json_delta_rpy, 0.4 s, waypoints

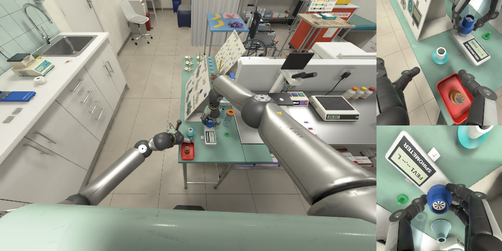R 664 -116 68, 0 0 -100, 58 82 0, 45, tips 0 -32 145, 23 22 146, 0 31 146, -23 21 145. L 550 47 92, 61 -35 -71, -49 -87 1, 79, tips 0 49 145, 23 -103 129, 0 -48 147, -23 -103 129. Base. Camera 128 4 762, 59 2 -81, 4 -100 0

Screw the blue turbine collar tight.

{"right": {"position": {"x": 1.1, "y": 1.9, "z": -1.7}, "rotation": {"roll": 0.1, "pitch": 0.3, "yaw": -49.2}, "grip": 0.24, "thumb": {"thumb_x": 0.0, "thumb_y": 21.1, "thumb_z": -5.7}, "index": {"index_x": 0.0, "index_y": -9.2, "index_z": -3.3}, "middle": {"middle_x": 0.0, "middle_y": -16.9, "middle_z": -4.6}, "ring": {"ring_x": 0.0, "ring_y": -6.8, "ring_z": -1.9}}, "left": {"position": {"x": 0.1, "y": 0.1, "z": -0.2}, "grip": 0.64, "thumb": {"thumb_x": 0.0, "thumb_y": 0.8, "thumb_z": -0.1}, "index": {"index_x": 0.0, "index_y": -0.1, "index_z": -0.1}, "middle": {"middle_x": 0.0, "middle_y": -0.3, "middle_z": 0.0}, "ring": {"ring_x": 0.0, "ring_y": -0.1, "ring_z": -0.1}}, "base": {"forward": 0.0, "left": 0.1, "turn_left": 0.0}}
